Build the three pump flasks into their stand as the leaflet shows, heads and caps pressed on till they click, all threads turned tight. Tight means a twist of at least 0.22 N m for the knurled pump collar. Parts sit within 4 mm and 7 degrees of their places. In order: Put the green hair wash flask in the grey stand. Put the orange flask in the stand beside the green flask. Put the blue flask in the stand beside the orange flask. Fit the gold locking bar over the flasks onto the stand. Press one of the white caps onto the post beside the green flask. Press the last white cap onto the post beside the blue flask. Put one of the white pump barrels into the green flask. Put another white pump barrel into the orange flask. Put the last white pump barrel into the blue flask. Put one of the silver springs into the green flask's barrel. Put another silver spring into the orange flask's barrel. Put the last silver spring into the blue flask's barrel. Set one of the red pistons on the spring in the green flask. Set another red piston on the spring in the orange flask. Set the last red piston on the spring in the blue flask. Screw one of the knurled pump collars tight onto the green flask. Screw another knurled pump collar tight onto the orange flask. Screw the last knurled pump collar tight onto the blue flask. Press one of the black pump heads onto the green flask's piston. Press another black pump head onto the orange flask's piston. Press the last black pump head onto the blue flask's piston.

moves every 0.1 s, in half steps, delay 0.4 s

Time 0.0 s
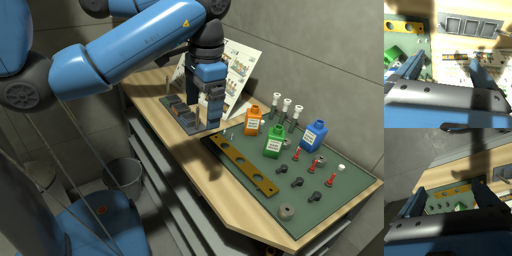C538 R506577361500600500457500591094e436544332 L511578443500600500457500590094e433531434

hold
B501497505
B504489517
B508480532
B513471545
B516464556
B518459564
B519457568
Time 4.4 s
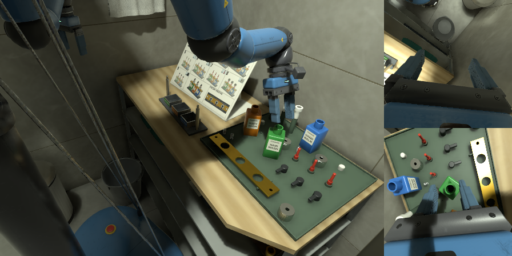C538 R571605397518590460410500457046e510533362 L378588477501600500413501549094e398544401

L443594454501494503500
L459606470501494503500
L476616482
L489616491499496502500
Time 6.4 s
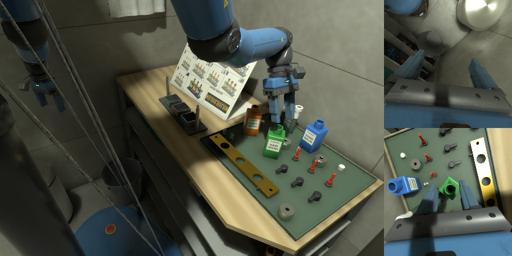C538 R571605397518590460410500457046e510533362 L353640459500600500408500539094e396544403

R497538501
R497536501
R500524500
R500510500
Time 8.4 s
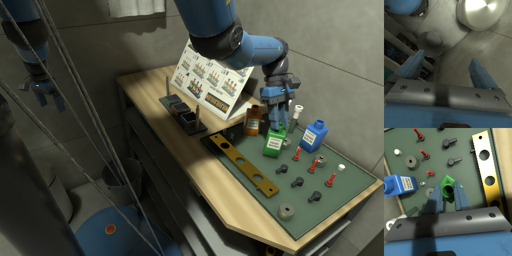C538 R570608398519590461410500456027e509533363 L353640459500600500408500539094e396544403

R445424552498454499500
R450442548499460502500
R456466544499462502500
R457488543500464500500
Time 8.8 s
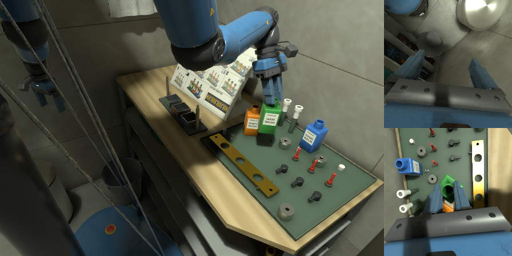C538 R561588407530590468426500433027e500537359 L353640459500600500408500539094e396544403

R455498543500464500500
R451502546500462500500
R442512554500454500500
R431522564500446500500
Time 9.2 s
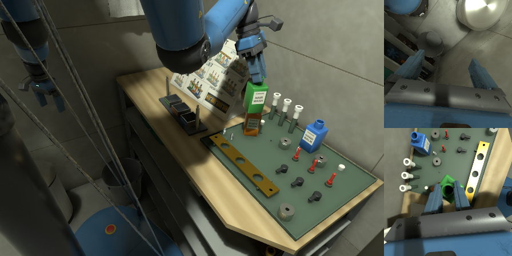C538 R550580417537590477449500414027e495538359 L353640459500600500408500539094e396544403

R421528575502438501500
R414530582502432501500
R409532584502430501500
R406532585502430501500
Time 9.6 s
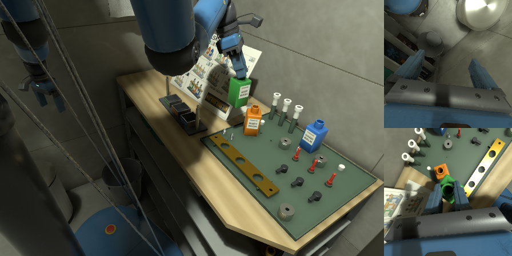C538 R537582429543590491482499402027e489539358 L353640459500600500408500539094e396544403

R407532583502430501500
R406532585502428501500
R404532584500428500500
R404532584500430500500
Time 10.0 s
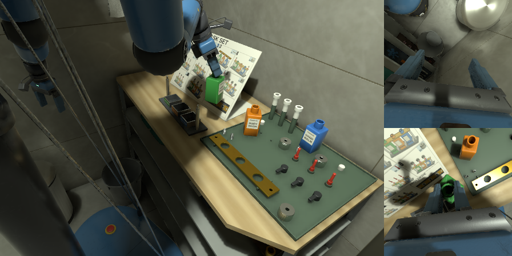C538 R517590447542590514534499406027e484539360 L353640459500600500408500539094e396544403

R406532580501432503500
R410532573501434503500
R428526558502448501500
R450518540502464501500
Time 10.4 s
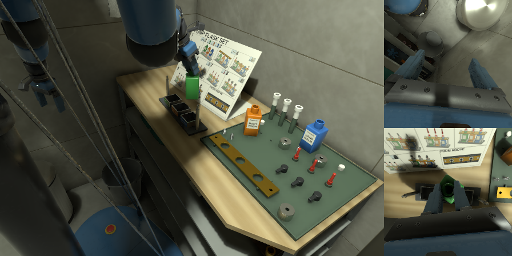C538 R496597466529590533577499437027e480536367 L353640459500600500408500539094e396544403

R475510520501480503500
hold
hold
hold
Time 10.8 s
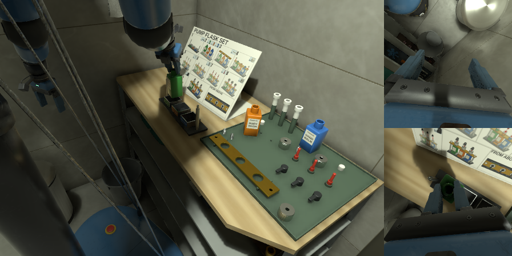C538 R480603479513590542596499472027e478530377 L353640459500600500408500539094e396544403

hold
R503504490506502497500
R505508480512502495500
R501508478516500495500
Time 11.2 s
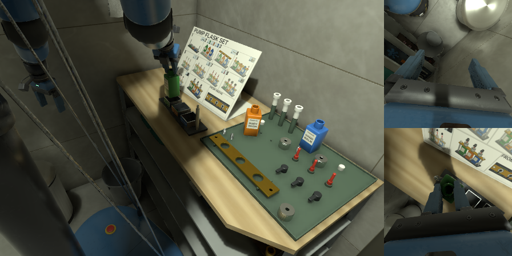C538 R479604479511590542597500475027e478530378 L353640459500600500408500539094e396544403

R499506486515500497500
R498508492508500498500
R499508497
R499506497
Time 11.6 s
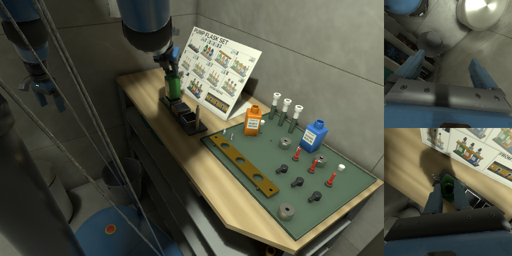C538 R480605476514586549597500474027e478534370 L353640459500600500408500539094e396544403

R500504496
R499502493
R499502493
R499506497495500502500
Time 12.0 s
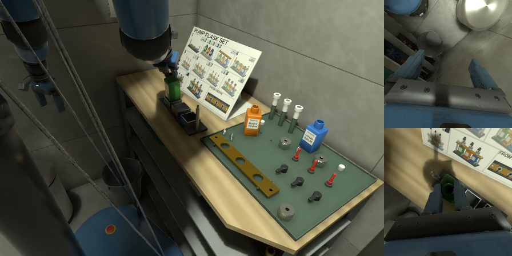C538 R479607475514584552597500474027e478535368 L353640459500600500408500539094e396544403

R502512504489500503500
R506516510486500501500
R506520513483500502500
R505520512486500501500
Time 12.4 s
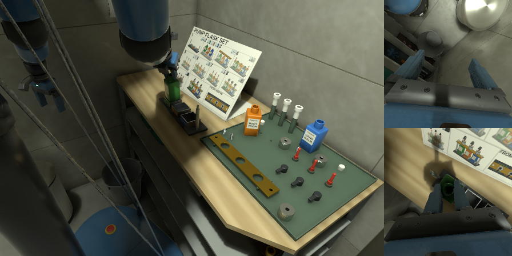C538 R479608474513584552597501474027e478535367 L353640459500600500408500539094e396544403

R504516509490500501500
R502512504
R502508501
hold
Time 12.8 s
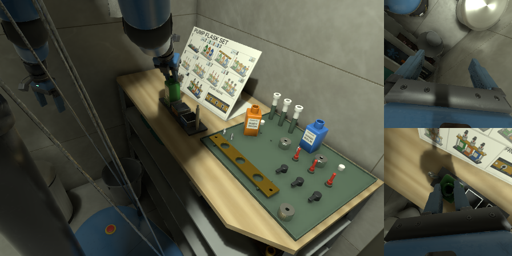C538 R480612477512589544596500474027e478530377 L353640459500600500408500539094e396544403

hold
R500500500498498499500
hold
hold
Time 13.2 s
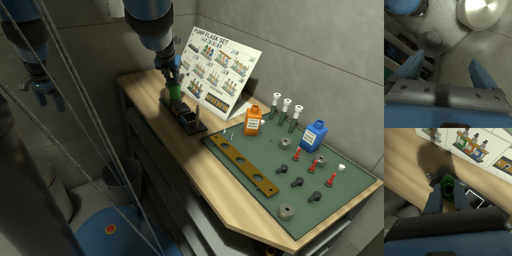C538 R480614478511590542596500474027e478528381 L353640459500600500408500539094e396544403

R501500498500500500512
hold
hold
hold
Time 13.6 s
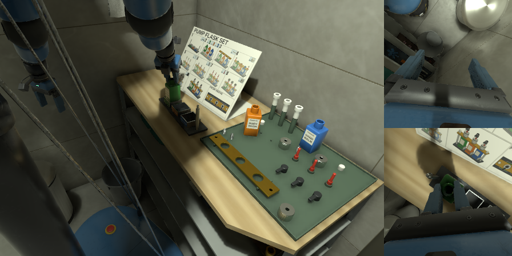C538 R480614478511590541597500474027e478528381 L353640459500600500408500539094e396544403

R500496500
R500476500
R505456496500502500508
R525448484497506501500
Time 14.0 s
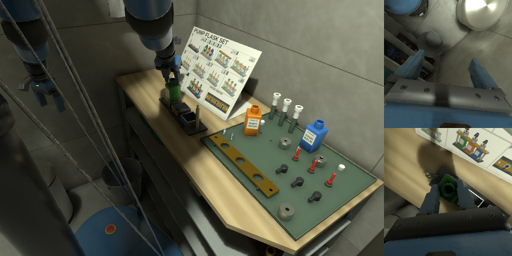C538 R480614478511590541597500474039e478528381 L353640459500600500408500539094e396544403

R550454469492512502500
R575470453488518505500
R594486440485522505500
R602498434484524505500
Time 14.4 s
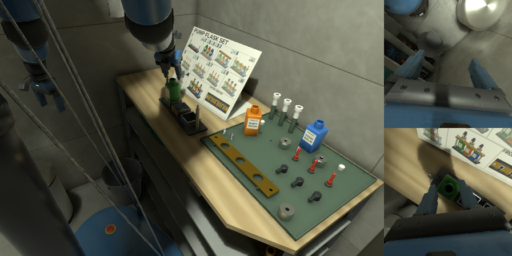C538 R483606476512591540596500472047e479531376 L353640459500600500408500539094e396544403

R602506434484526507500
R602510434484526507500
R602512434484526507500
R601510435486526508500
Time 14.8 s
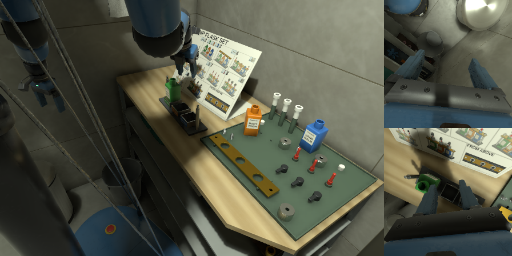C538 R502602464514595529591500458047e485535368 L353640459500600500408500539094e396544403

R602510434485524510500
R599510434487524511500
R598510436488526509500
R596510437488524509500
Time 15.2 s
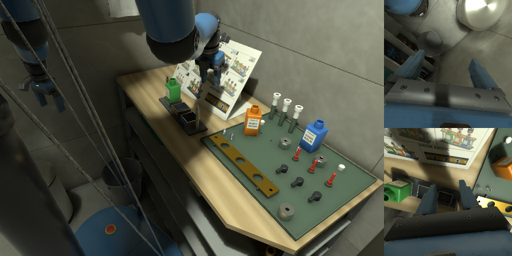C538 R524604450512598516580500440047e493536365 L353640459500600500408500539094e396544403

R591510441490522510500
R571508453491518508500
R548504468494512506500
R525502484496506502500
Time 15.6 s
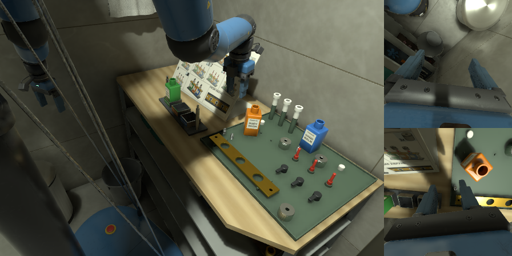C538 R546606435505600505568500426047e503534365 L353640459500600500408500539094e396544403

hold
hold
hold
hold
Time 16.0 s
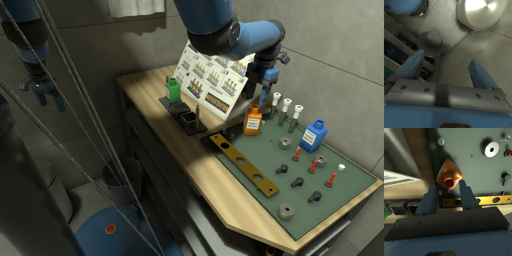C538 R558608428500600500560500420047e510530367 L353640459500600500408500539094e396544403

hold
hold
R499500502
hold
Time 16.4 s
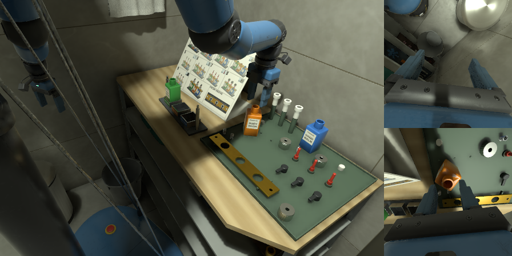C538 R558608428500600499560499420047e510530367 L353640459500600500408500539094e396544403

hold
hold
R499512497
R499526497
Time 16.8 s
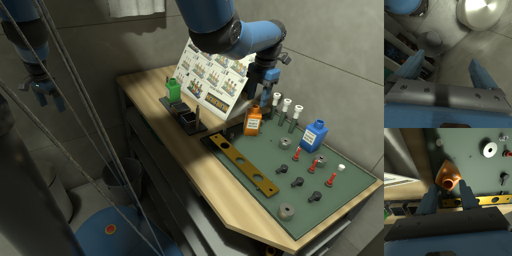C538 R558608428500600499560499420047e510530367 L353640459500600500408500539094e396544403

R499532497
R500530500
R500520500
R500508500
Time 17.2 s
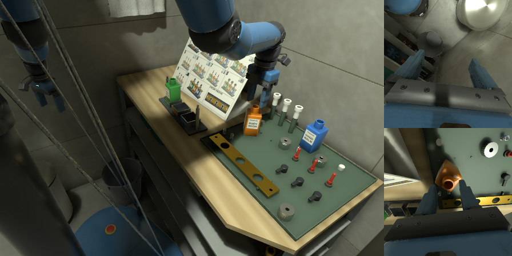C538 R558611428500600499560499420047e510530367 L353640459500600500408500539094e396544403

R500502500
hold
hold
R500500500500500500470
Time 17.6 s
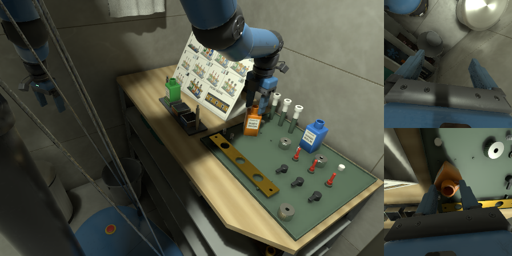C538 R558615428500600499560499420047e512529369 L353640459500600500408500539094e396544403

hold
hold
hold
hold
